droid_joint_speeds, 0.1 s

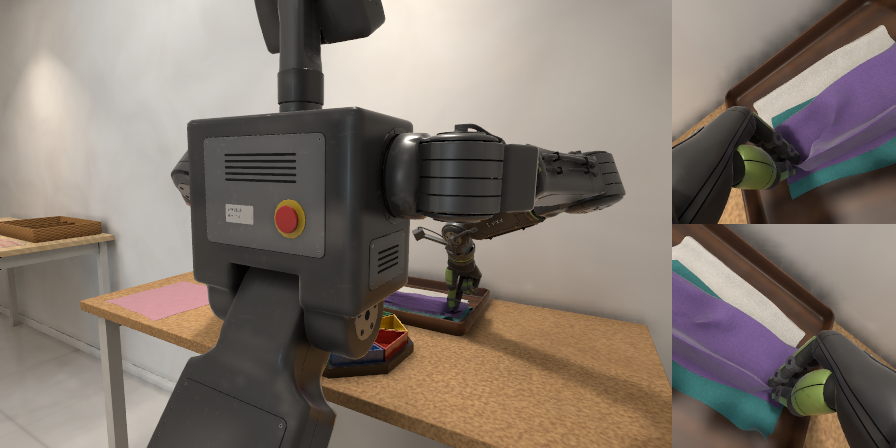R joints 89 28 -113 92 -124 54 -99, 548 -88 41, -11 6 -99, 99 1 -11, 0, tips 15 40 125, 24 48 125, 7 50 126, -10 43 56, -22 42 51. L joints 47 27 -52 93 32 -81 49, 547 115 41, -12 -8 -99, -99 0 12, 0, tips 14 -40 125, 25 -49 125, 6 -50 127, -10 -43 56, -22 -42 51. Torso joints 416. Base. Camera -444 -347 386, 84 52 -14, 52 -85 1

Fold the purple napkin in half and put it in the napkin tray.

[-0.10, 0.09, -0.03, 0.22, -0.66, 0.01, 0.45, 1.00, 0.000, 0.000, 0.000, 0.000, 0.000, 0.000, 0.000, 0.000, 0.000, 0.000, 0.000, 0.000, 0.000, 0.000, 0.000, -0.14, 0.07, -0.03, 0.16, -0.29, 0.19, 0.13, 1.00, 0.000, 0.000, 0.000, 0.000, 0.000, 0.000, 0.000, 0.000, 0.000, 0.000, 0.000, 0.000, 0.000, 0.000, 0.000, 0.000, 0.000, 0.000, 0.00]
